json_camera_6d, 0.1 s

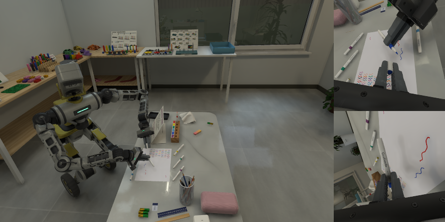R -124 300 1221, 73 24 63, -48 85 23, 9. L -128 238 1286, 20 92 -33, -88 32 35, 10. Base. Camera 919, -4 -87 -49
{"right": {"position": [-0.124, 0.300, 1.221], "rotation": [0.480, 0.471, -0.740, -0.479, 0.847, 0.229], "gripper": 0.009}, "left": {"position": [-0.128, 0.238, 1.286], "rotation": [-0.429, -0.222, -0.875, -0.880, 0.319, 0.351], "gripper": 0.010}, "base": [0.000, 0.000, 0.000]}

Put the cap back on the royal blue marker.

{"right": {"position": [-0.122, 0.294, 1.227], "rotation": [0.339, 0.781, -0.524, -0.637, 0.600, 0.483], "gripper": 0.000}, "left": {"position": [-0.130, 0.220, 1.276], "rotation": [-0.584, -0.168, -0.794, -0.785, 0.368, 0.499], "gripper": 0.000}, "base": [0.000, 0.000, 0.000]}
